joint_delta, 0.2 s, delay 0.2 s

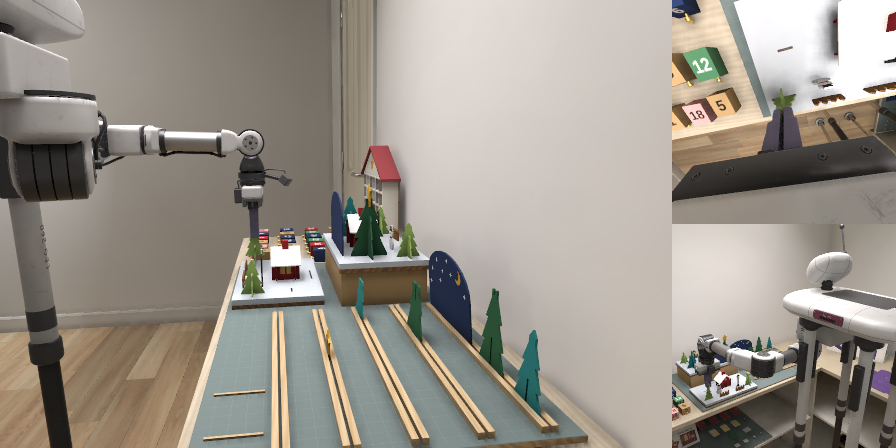R joints -108 96 90 107 84 88 2, 523 394 111, 0 0 -100, -1 -100 0, 3. Torso joints 643. Base. Camera 571 -772 334, 13 98 -17, 99 -14 -1

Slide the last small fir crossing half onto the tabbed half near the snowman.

R501493511502510492499497
